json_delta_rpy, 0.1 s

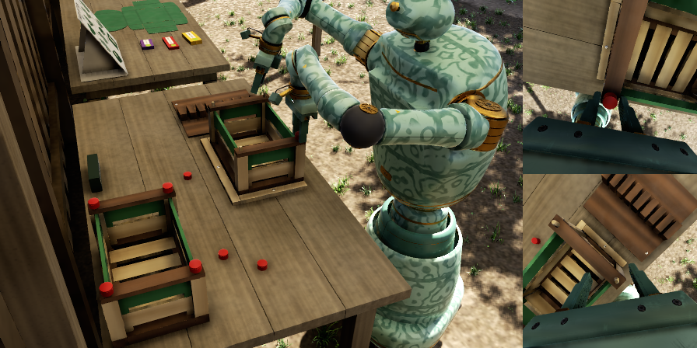R 450 -332 187, 23 -15 -96, -55 -83 0, 66. L 425 -56 157, 0 0 -100, 1 -100 0, 33. Base. Camera 918 1011 869, -27 -76 -59, -94 34 0

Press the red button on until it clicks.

{"left": {"position": {"x": 0.4, "y": -0.1, "z": 7.5}}}
